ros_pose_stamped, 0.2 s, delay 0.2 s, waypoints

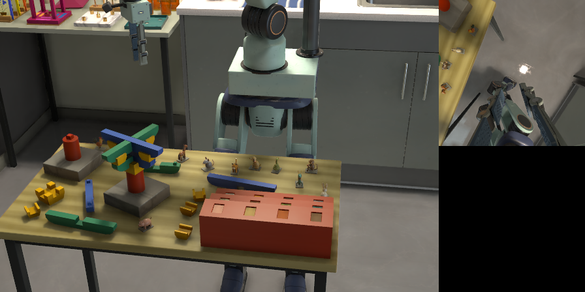R 96 -385 230, -1 1 -100, -76 -65 0, 36. Base. Camera 1847 224 927, -85 -18 -49, -19 98 -3
pose: {position: {x: 0.0959, y: -0.3855, z: 0.2303}, orientation: {x: -0.908, y: 0.419, z: 0.005, w: 0.000}}
gripper: {position: 0.0360}
base: {forward: 0.0000, left: 0.0000, turn_left: 0.000}

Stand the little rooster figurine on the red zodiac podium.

pose: {position: {x: 0.1855, y: -0.4256, z: 0.1730}, orientation: {x: -0.821, y: 0.571, z: -0.001, w: -0.003}}
base: {forward: -0.0001, left: 0.0002, turn_left: 0.000}
